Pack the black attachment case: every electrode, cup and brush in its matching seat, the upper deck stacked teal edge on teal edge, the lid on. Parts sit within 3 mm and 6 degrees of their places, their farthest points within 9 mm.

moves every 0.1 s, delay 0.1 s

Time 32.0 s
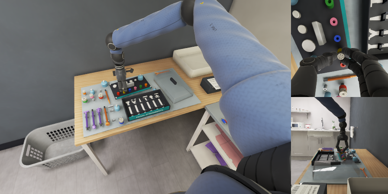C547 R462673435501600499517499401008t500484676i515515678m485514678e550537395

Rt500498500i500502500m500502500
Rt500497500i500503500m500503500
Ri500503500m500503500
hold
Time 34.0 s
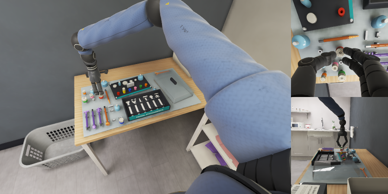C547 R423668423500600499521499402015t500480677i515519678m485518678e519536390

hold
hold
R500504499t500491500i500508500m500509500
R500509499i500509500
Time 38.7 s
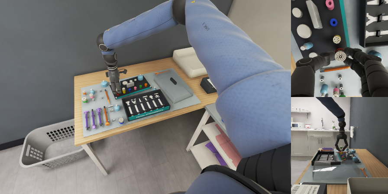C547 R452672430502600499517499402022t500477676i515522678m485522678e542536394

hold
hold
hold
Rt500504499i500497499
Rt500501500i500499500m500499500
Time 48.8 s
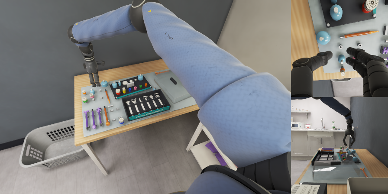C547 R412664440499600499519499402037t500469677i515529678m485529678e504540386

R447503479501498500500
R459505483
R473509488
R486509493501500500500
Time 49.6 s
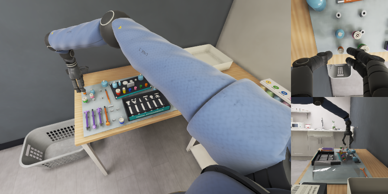C547 R390668432500600500521500402037t500469677i515529678m485529678e479548374

R500499498
hold
R501500498t500505500i500495500m500496500
R501504498t500506500i500494500m500495500
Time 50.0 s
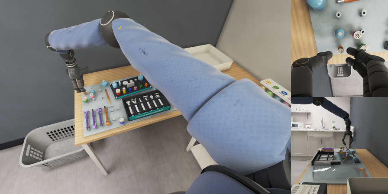C547 R390668432500600500521500402037t500469677i515529678m485529678e479548374

R501509498i500494500m500495500
R501512498t500506500i500495500m500495500
R501513498m500495500
R500511499t500504499i500497499m500498499
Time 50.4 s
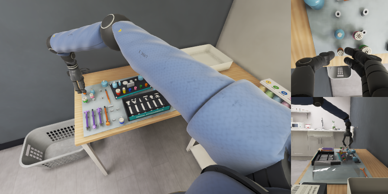C547 R390671432500600500521500402025t500476677i515522678m485524678e479551374

R500509499t500501500i500499500m500498500
R500506498
R501504498e492507495
Rm500499500e492505495
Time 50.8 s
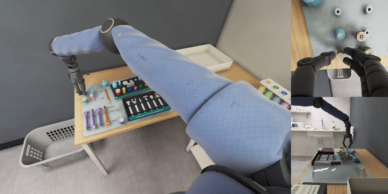C547 R390676432500600500521500402019t500479677i515520678m485521678e479554373

hold
hold
hold
hold
hold
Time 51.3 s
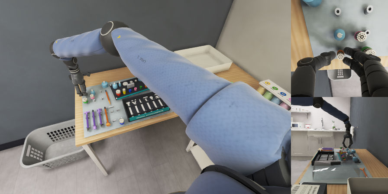C547 R390679432499600500521500402019t500479677i515520678m485520678e478556373

Rt500505500i500494500m500495500
hold
Rt500505500i500494500m500495500
Rt500505500i500494500m500495500
Rt500501500i500498500m500495500
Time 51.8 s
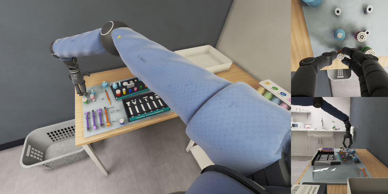C547 R390679432499600500521500402011t500483677i515516679m485516678e478556373

Rt500502499i500498499m500499500
Rt500505498i500496498m500498499
Rt500507497i500495498m500497498
R500496499t500506498i500496498m500497498
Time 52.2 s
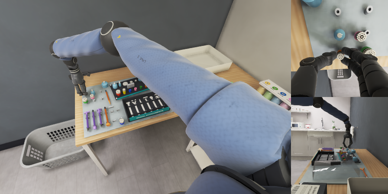C547 R390679432499600500521500402009t500483677i515514679m485515679e478556373

R500489499i500495498
R502478499
R506468499m500496499
R516466501
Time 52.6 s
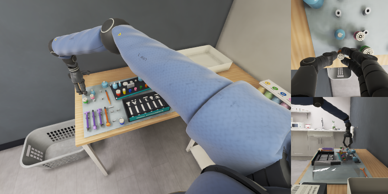C547 R390676432499600500521500402008t500484677i515514678m485515678e479552374

R528472504
R543483507t500506498
R553493509499501499500
R560498511
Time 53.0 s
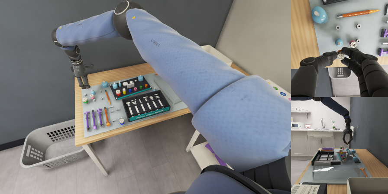C547 R401664434499600501521501402008t500484677i515514678m485515678e493542382

R561499510499501500500e555493520
R561498510e555492517
R561498510e553494514
R561498510e550496511
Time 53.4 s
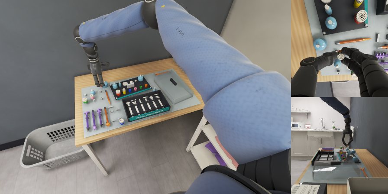C547 R423663438500600500520500402008t500484677i515514678m485515678e518537390

R561499510500501499500e549495508
R561499510
R560497511
R561498511499501500500
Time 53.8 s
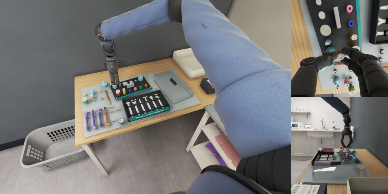C547 R449663443500600501519501402008t500484677i515514678m485515678e541533394

R561499510
R561499510e544498499
R560498511e542496497
R557500510500501499500
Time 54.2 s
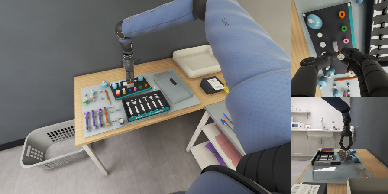C547 R477663449499600500518500402008t500484677i515514678m485515678e562532394

R552506509
R541511506
R527512504e521519499
R513509501e511522501
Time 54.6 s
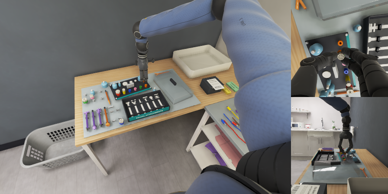C547 R499666453500600500517500401008t500484677i515514678m485515678e578532392

R505504500e503513501
R500499499
hold
hold
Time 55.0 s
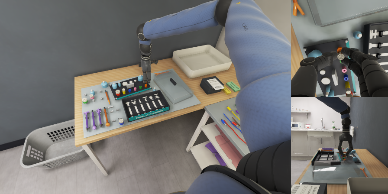C547 R502669454500600500517500401008t500484677i515514678m485515678e581537392

hold
R499501500499500500500
R498504500497500499500
R498507500
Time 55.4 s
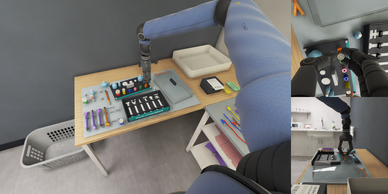C547 R502669454500600499517499401008t500484677i515514678m485515678e581537392

R499508499
R501507499
R500506498
R499505498
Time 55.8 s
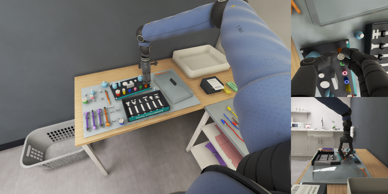C547 R502673454501600497517497402008t500484677i515514678m485515678e578539393

R499504499
R500502499
hold
R500499499
